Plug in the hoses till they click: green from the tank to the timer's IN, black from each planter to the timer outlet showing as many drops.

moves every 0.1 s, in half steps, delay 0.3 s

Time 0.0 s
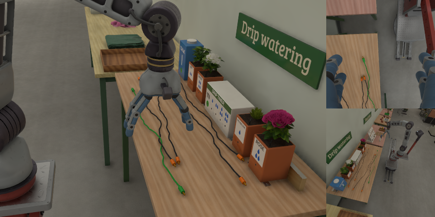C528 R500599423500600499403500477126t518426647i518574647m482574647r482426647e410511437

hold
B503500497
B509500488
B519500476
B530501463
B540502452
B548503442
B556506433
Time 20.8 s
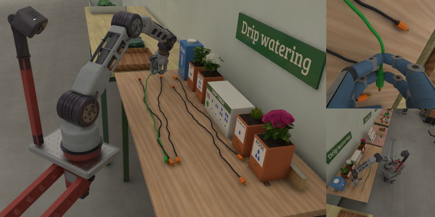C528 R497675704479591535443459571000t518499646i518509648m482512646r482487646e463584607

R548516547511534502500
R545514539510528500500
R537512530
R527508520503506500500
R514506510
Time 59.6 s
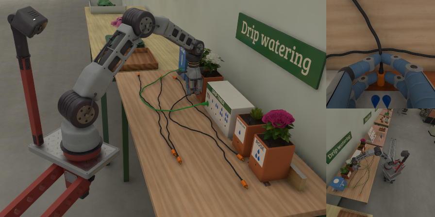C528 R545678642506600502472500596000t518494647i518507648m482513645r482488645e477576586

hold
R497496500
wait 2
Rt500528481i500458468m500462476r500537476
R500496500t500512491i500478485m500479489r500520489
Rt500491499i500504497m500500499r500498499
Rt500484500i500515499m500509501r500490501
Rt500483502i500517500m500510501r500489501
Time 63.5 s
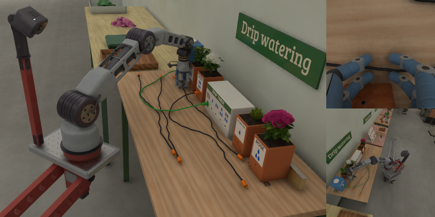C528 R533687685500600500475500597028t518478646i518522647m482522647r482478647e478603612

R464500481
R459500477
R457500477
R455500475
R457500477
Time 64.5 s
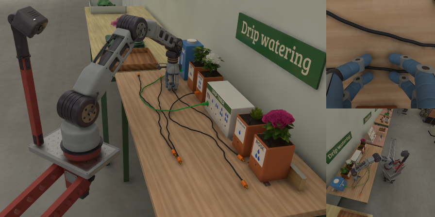C528 R517687677500600500475500597028t518478646i518522647m482522647r482478647e468586606

hold
hold
hold
hold
R509500499
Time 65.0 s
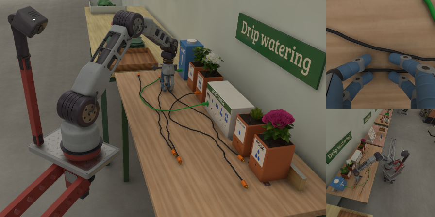C528 R511687674500600500475500597028t518478646i518522647m482521647r482478647e465582604

R520500498
R535500497m500501500
R545500497
R550500498
R549500500
R542502500
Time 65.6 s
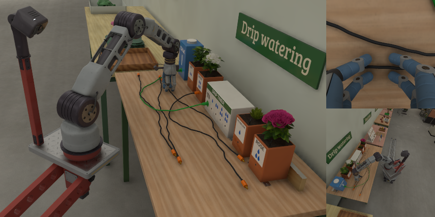C528 R515687674500600500475500597028t518478646i518522647m482521647r482478647e467584604

R529500499
R514500500
hold
hold
hold
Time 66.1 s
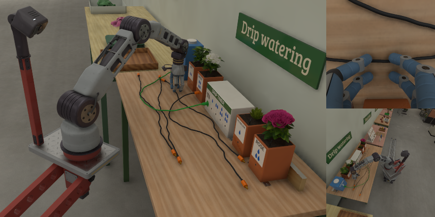C528 R525687674500600500475500597028t518478646i518522647m482522647r482478647e473588605

R498490501
R498480504
R495470506500494500500
R493470507500486500500
R491468509500476500500
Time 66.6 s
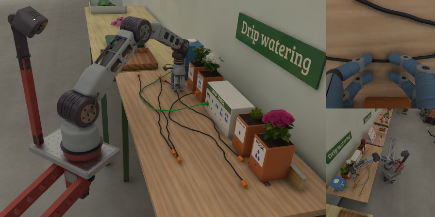C528 R526687673500600500475500597028t518478646i518522647m482522647r482478647e473588604

R493472510500468500500
R491476509500462500500
R493478510500460500500
R491482511500460503500
R491486511500462503500
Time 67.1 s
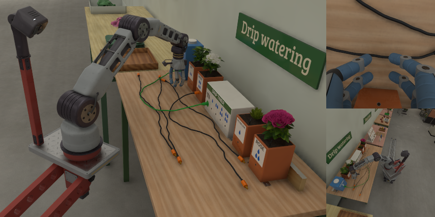C528 R525679675500600500461500592028t518478646i518522647m482522647r482478647e471586604

R491490511500462500500
R492488513500462500500
R492492513500462500500
R492496513500462500500
R490498514500462500500
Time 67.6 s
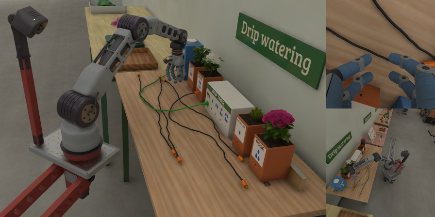C528 R522675678499600499433500574028t518478646i518522647m482522647r482478647e470586605

R492500516498462501500
R493500515498462501500
R493500515500462500500
R493500515500462500500
R492502516500460500500
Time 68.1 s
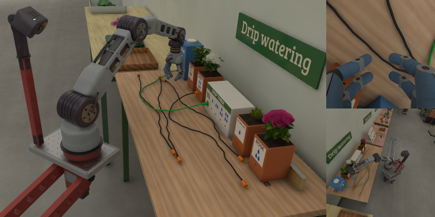C528 R520674682499600499412500548028t518478646i518522647m482522647r482478647e469588607

R493502517500460500500
R493502517500462500500
R493504517500462500500
R493504517500462500500
R491504519500462500500
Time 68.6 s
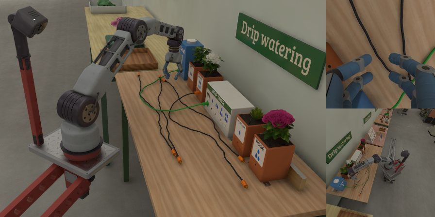C528 R519674686500600498401500515028t518478646i518522647m482522647r482478647e468591610

R492504520498462501500
R491506521498462501500
R492508523500462500500
R489508523499462498500
R489508523499464498500
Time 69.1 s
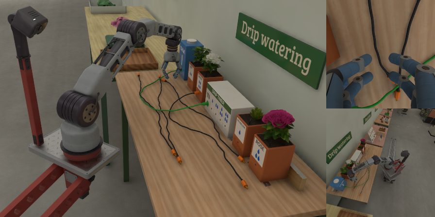C528 R517675690500600497402500482028t518478646i518522647m482522647r482478647e468595613

R489508523500468500500
R490508520500474500500
R490510517500482500500
R490506514502490499500
hold
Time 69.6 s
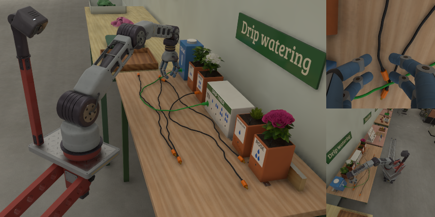C528 R514676696502600497412500452028t518478646i518522647m482522647r482478647e467600617

hold
hold
R500504500500494500500
R500508503500488500500
R498514504500480500500
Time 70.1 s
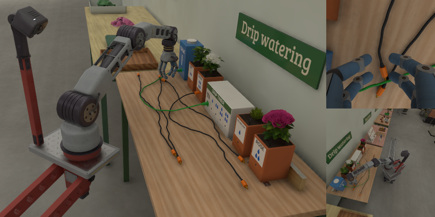C528 R513678699502600497417500445028t518478646i518522647m482522647r482478647e466601619

R499518506500474500500
R499526506500474500500
R501532504500478500500
R498530501
R500524500
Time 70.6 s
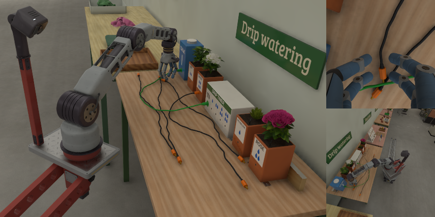C528 R513681700503600498426500433028t518478646i518522647m482522647r482478647e466602619

R500516500
R500510500
R500504500
hold
hold
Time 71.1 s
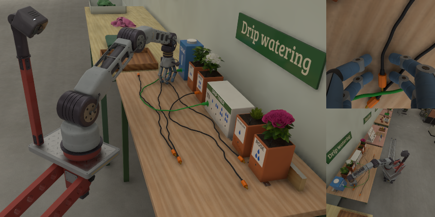C528 R513687700503600498431500427028t518478646i518522647m482522647r482478647e466605620

Rt500503500i500496500m500497500r500503500
R498502501t500504500i500495500m500495500r500505500
Rt500504500i500494500
Rt500504500i500494500m500495500r500505500
Rt500504500i500494500m500495500r500505500
Rt500504500i500494500m500495500r500505500
Rt500504500i500494500m500495500r500505500
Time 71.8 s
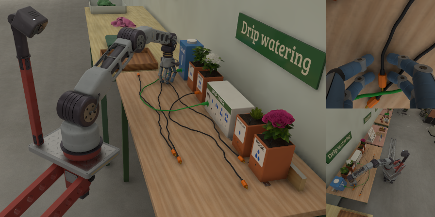C528 R512687700503600498431500428020t518482646i518517647m482519646r482482646e466605621

Rt500504500i500494500m500499500r500501500
Rt500504501i500494500m500500499r500499500
R500504500t500504500i500494499
Rt500505500i500493499
Rt500506499i500493499
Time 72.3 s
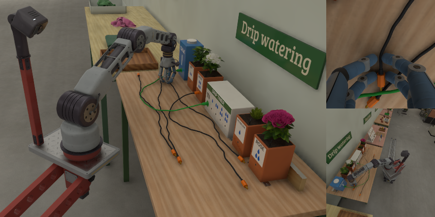C528 R512687700503600498431500428005t518488646i518509647m482515647r482486647e466605621

Rt500506499m500501500
Rt500508497i500489495m500493498r500508497
Rt500520489i500472483m500475489r500526488
Rt500530481i500459469m500462477r500539476
Rt500533478i500455463m500459472r500541471
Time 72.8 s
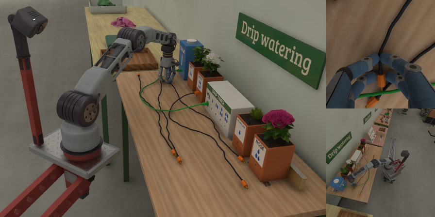C528 R512687700503600498431500428000t518491648i518506648m482516646r482485647e466605621

hold
Rr500540472
hold
hold
R507494495
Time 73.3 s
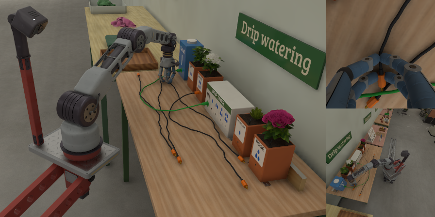C528 R512687700503600498431500428000t518492647i518506648m482513645r482489645e466605621

R513484491
R515472487501506502500
R514464485501512502500
R510464486501524502500
R507470485500534500500
R505480487501540502500
R505480487501540502500
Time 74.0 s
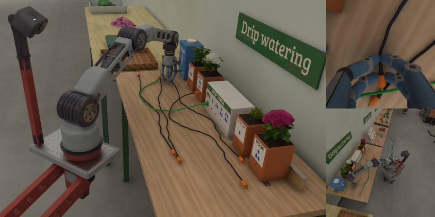C528 R515682698502600498428500430000t518492647i518506648m482513645r482489645e467602619

R507484485501540502500
R507486485500540500500
R506490484501542502500
R504492485503542500500
R506494484503540500500
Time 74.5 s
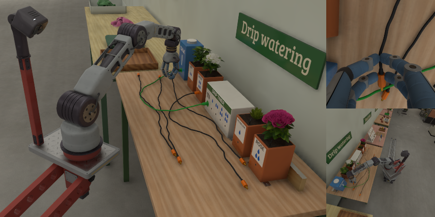C528 R516677694501600499410500457000t518492647i518506648m482513645r482489645e468598615

R506496484500540500500
R507498485500540500500
R505500487502542499500
R505498487503542500500
R505500487503540500500
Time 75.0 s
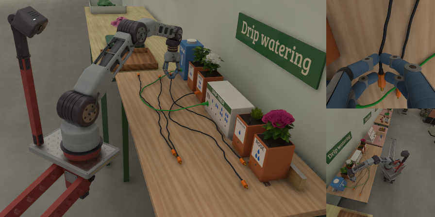C528 R518675690500600500400500491000t518492647i518506648m482513645r482489645e468593612

R505500487502540499500
R503502488502540499500
R505502489502540499500
R506502488502540499500
R506502488502542499500
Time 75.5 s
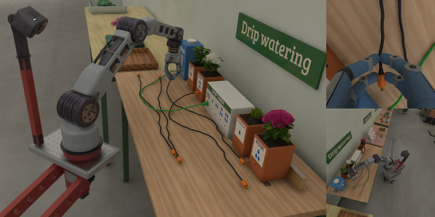C528 R519675687501600502404500527000t518492647i518506648m482513645r482489645e468590609

R506502488502542499500
R507504490502540499500
R507502490502540499500
R509504491502540499500
R509504491502540499500
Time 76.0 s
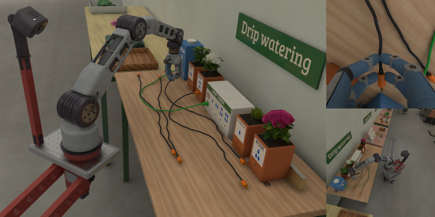C528 R520675684503600503419500559000t518492647i518506648m482513645r482489645e468587607

R510506490500540500500
R512506489500542497500
R515506490500542497500
R513506491500540497500
R516508491500534500500
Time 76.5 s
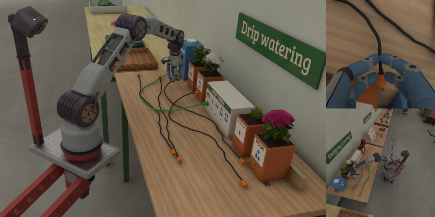C528 R522676682505600503444500583000t518492647i518506648m482513645r482489645e468586605

R514508492500528500500
R519510489500516500500
R518508487
R515508490
R505502497
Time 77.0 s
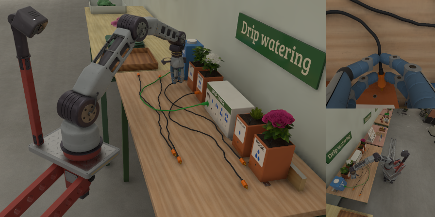C528 R526678679507600502473500596000t518492647i518506648m482513645r482489645e470587605

hold
hold
hold
R503500500500502500500
R506500501
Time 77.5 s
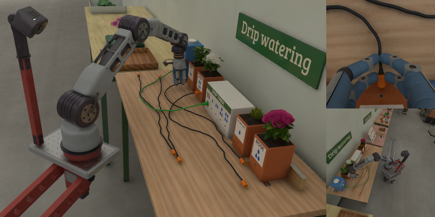C528 R529679677507600502476500597000t518492647i518506648m482513645r482489645e471587604

R511500502500504500500
R511498502
R511500502
R510500503
R512500503
R512498503
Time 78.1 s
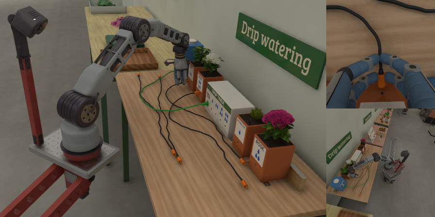C528 R531679678507600501478500598000t518492647i518506648m482513645r482489645e472588605

R511496502
R510494503
R511492502
R512492503
R514492502
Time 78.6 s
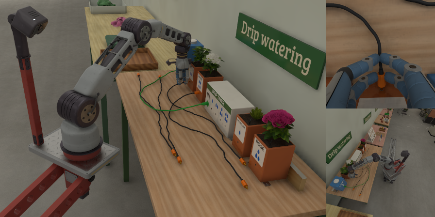C528 R533679678507600501478500598000t518492647i518505648m482513645r482489645e473590606

R515494504
R517494503
R518494504
R519494506502500496500
R516496506
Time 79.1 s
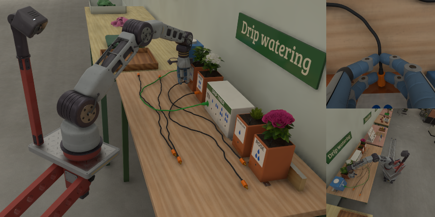C528 R535678679506600501478500598000t518492647i518506648m482513645r482489645e475592606

hold
Rm500460473
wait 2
R507494503
R502494499
R497494500
R496494498
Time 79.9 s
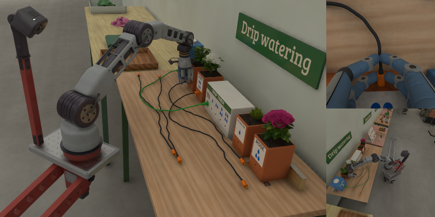C528 R536678679506600501478501598000t518492647i518505648m482513645r482488645e475593607

R496494498
Rm500459472
hold
hold
R499496498t501529481i500459469m500463476r500536476
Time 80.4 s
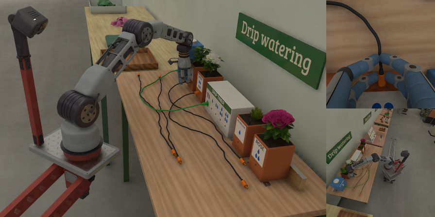C528 R535678679507600502478500598000t518492647i518506648m482513646r482489645e475592606

R500496500t501513491i500479485m500479489r500520489
Rt501494498i500506497m500500499r500498499
Rt500487500i500516499m500508501r500490501
R500496500t500485501i500519500m500509501r500489501
Rt500490501i500514501m500508501r500491501
Rt500497500i500505500m500503500r500496500
R497494500t500499500i500502501m500502500r500498500
R490484497t500496500i500504501m500505500r500496500
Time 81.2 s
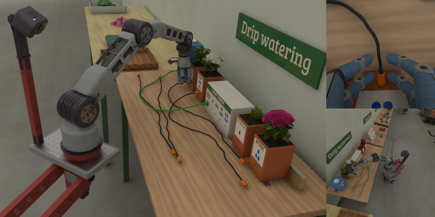C528 R535677679507600502478500598026t518478647i518520646m482521647r482479646e474591606

R481470487t500492500i500507500m500508500r500492500
R471458469t500490500i500510500m500510500r500490500
R465454444500504500500t500490500i500511500m500511500r500489500
R461462417500512500500t500490500i500512500m500511500r500489500
R461478397498520501500t500489500i500512500m500512500r500488500
